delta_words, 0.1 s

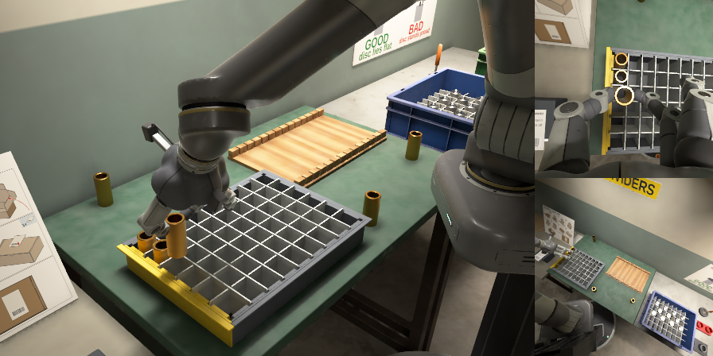R -143 491 695, -30 87 39, 67 -10 74, 27, tips 0 -26 175, 30 100 175, 0 25 178, -30 100 175. Base. Camera 1501, 1 51 86, 100 -2 0

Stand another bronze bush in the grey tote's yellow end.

R down 6 close 15t500523491i500500500m500465484r500500500 B500500500
